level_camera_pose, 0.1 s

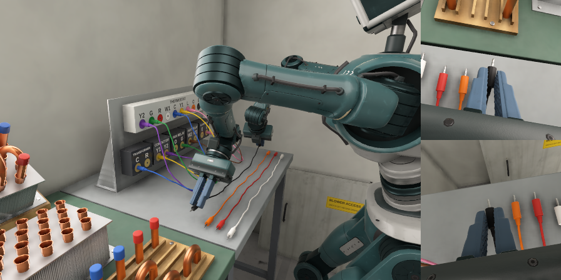R 219 350 1098, 25 71 66, 93 1 -37, 11. L -26 350 602, -37 71 -60, -86 -1 51, 11. Base. Camera 1253, 1 30 96, 100 -2 0
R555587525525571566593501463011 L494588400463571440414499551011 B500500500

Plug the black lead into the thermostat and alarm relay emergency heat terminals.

R554577524517571568596504473000 L494578405455570445420496560000
